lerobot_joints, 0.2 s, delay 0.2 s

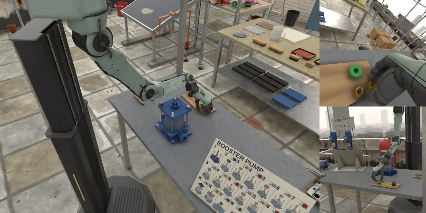R joints -46 27 55 -34 -65 70, 586 390 28, 0 0 -100, 97 -23 0, 31, tips 19 31 148, 31 81 150, 8 81 150, -13 48 80. Torso joints 822. Base. Camera 381 -787 1049, -5 76 -65, 100 7 0
{"j1.pos": -46.2, "j2.pos": 27.4, "j3.pos": 54.5, "j4.pos": -34.5, "j5.pos": -65.4, "j6.pos": 69.6, "grip.pos": 26, "thumb_x.pos": 19.0, "thumb_y.pos": 31.3, "thumb_z.pos": 148.4, "index_x.pos": 30.5, "index_y.pos": 81.1, "index_z.pos": 150.0, "middle_x.pos": 8.1, "middle_y.pos": 80.8, "middle_z.pos": 149.8, "ring_x.pos": -13.5, "ring_y.pos": 48.4, "ring_z.pos": 79.9, "t1.pos": 821.7, "forward.pos": 0.0, "left.pos": 0.0, "turn_left.pos": 0.0}

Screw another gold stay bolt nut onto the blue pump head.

{"j1.pos": -46.1, "j2.pos": 27.3, "j3.pos": 54.5, "j4.pos": -34.5, "j5.pos": -65.2, "j6.pos": 69.7, "grip.pos": 15, "thumb_x.pos": 19.1, "thumb_y.pos": 39.4, "thumb_z.pos": 148.4, "index_x.pos": 30.5, "index_y.pos": 71.9, "index_z.pos": 150.0, "middle_x.pos": 8.1, "middle_y.pos": 72.5, "middle_z.pos": 149.8, "ring_x.pos": -13.5, "ring_y.pos": 48.1, "ring_z.pos": 79.2, "t1.pos": 821.7, "forward.pos": 0.1, "left.pos": 0.0, "turn_left.pos": 0.0}
